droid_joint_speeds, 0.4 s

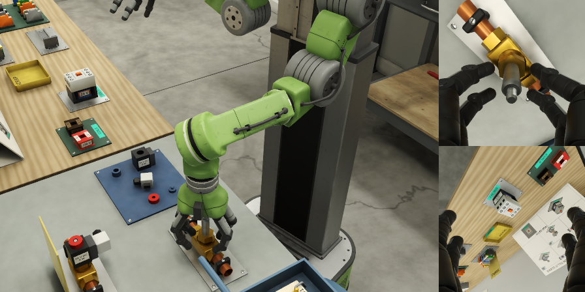R joints 90 -42 37 134 151 147 23, 196 -421 271, 46 -22 -86, 84 43 34, 126, tips 18 -74 147, 18 74 147, -18 74 147, -18 -74 147. L joints -4 15 4 78 139 120 85, 520 169 60, 0 0 -100, -54 84 0, 40, tips 19 28 146, 18 -28 147, -18 -28 147, -18 28 146. Torso joints 812. Base. Camera 1005 664 830, -58 -54 -61, -68 73 0

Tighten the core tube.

[0.00, 0.00, 0.00, 0.00, 0.00, 0.00, 0.00, 0.00, 0.000, 0.000, 0.000, 0.000, 0.000, 0.000, 0.000, 0.000, 0.000, 0.000, 0.000, 0.000, -0.01, 0.00, 0.00, -0.01, 0.00, 0.00, -0.08, 0.87, 0.000, -0.034, -0.008, 0.000, 0.050, -0.013, 0.000, 0.048, -0.012, 0.000, -0.048, -0.012, 0.000, 0.000, 0.000, 0.000]
